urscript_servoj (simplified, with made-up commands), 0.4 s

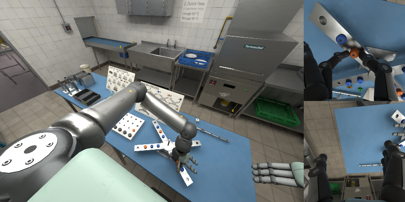R joints 139 62 -133 131 -78 17 63, 397 -324 335, 0 0 -100, 0 100 0, 126, tips 0 -75 145, 23 74 147, 0 74 147, -23 74 147. L joints 79 14 -110 107 -66 -18 97, 380 0 87, 0 -8 -100, -10 99 -8, 20, tips 0 18 145, 23 -100 132, 0 -19 147, -23 -100 131. Torso joints 914. Base. Head 30 43. Camera 126 39 786, 63 37 -69, 50 -86 0
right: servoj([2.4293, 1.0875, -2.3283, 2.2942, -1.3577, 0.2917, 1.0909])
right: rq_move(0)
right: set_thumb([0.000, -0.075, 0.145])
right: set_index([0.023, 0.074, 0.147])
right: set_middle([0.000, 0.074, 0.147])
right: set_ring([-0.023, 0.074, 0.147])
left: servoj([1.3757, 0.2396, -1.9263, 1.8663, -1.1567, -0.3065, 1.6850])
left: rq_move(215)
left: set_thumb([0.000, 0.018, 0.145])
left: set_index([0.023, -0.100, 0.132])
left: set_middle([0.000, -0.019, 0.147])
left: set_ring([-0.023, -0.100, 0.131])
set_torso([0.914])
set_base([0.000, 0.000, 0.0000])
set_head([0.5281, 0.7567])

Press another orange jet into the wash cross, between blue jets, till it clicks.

left: rq_move(251)
left: set_thumb([0.000, 0.008, 0.142])
left: set_index([0.023, -0.092, 0.138])
left: set_middle([0.000, -0.004, 0.141])
left: set_ring([-0.023, -0.092, 0.138])
set_base([0.000, 0.000, 0.0002])
